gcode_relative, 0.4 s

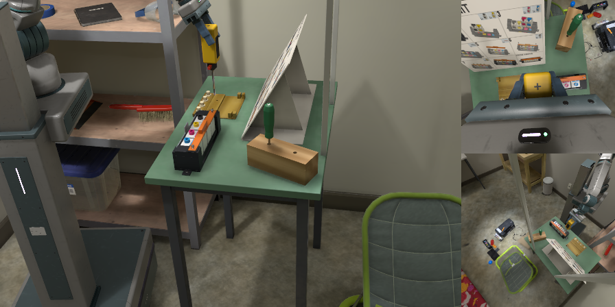R 55 -555 320, -11 -46 -88, -97 23 0, 42. Base. Camera -1382 -698 856, 84 7 -54, 4 -100 -6

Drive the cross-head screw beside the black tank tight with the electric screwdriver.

G91 G1 X6.6 Y10.0 Z-32.4 A-0.1 B0.1 C1.6 S32.5
